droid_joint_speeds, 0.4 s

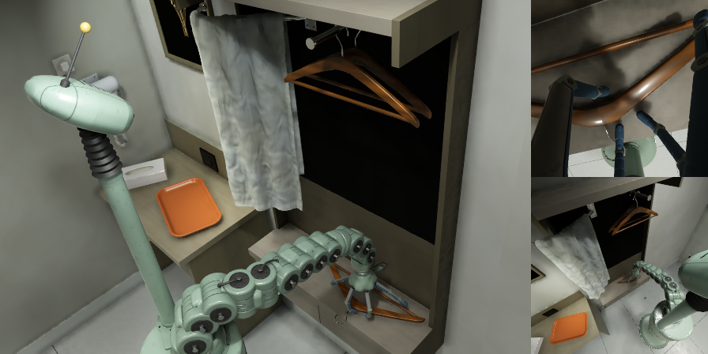R joints 9 31 -16 5 -2 21 161, 608 140 17, 0 0 -100, -74 -67 0, 58, tips 0 -35 191, 138 -45 166, 21 29 191, -21 28 191, -138 -45 166. Torso joints 201. Camera 86 -888 1503, 19 78 -59, 93 -34 -15

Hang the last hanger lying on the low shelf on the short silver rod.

[0.00, 0.00, 0.00, 0.00, -0.01, 0.00, 0.00, 0.72, 0.000, 0.013, 0.000, 0.000, 0.000, 0.000, -0.009, -0.011, -0.001, 0.007, -0.008, 0.001, 0.000, 0.000, 0.000, -0.002]
